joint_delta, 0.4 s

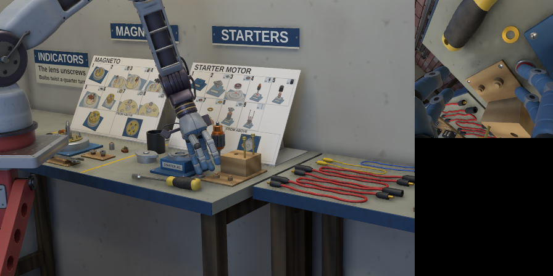R joints 39 55 106 -60 34 -6, 529 -427 46, -29 -38 -88, 87 29 -41, 94, tips 18 -55 146, 18 55 147, -18 55 147, -18 -55 147. Torso joints 555. Base. Camera -1269 -725 573, 96 16 -24, 15 -99 -4

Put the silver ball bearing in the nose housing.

R503495515486495514501t500499500i500501500m500501500r500499500 B500500500
